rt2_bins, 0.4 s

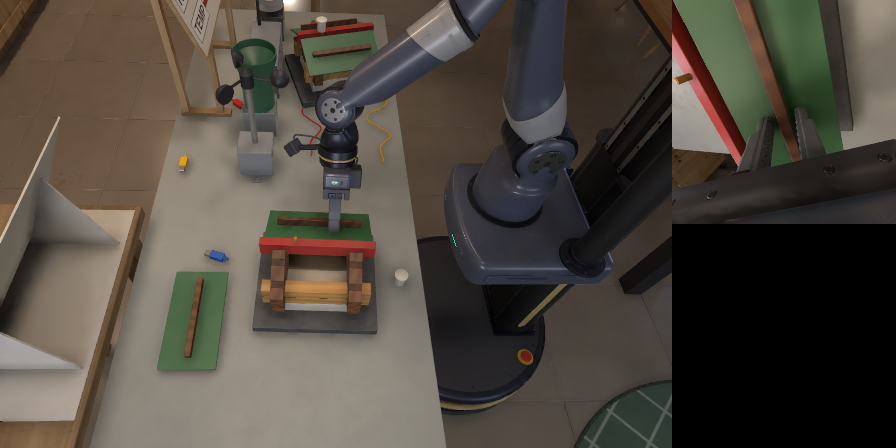R 438 100 135, 2 43 -90, -4 -90 -43, 26. Base. Camera 485 591 839, -6 -57 -82, -100 3 5

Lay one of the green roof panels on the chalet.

0 143 120 149 124 122 142 172 128 128 128
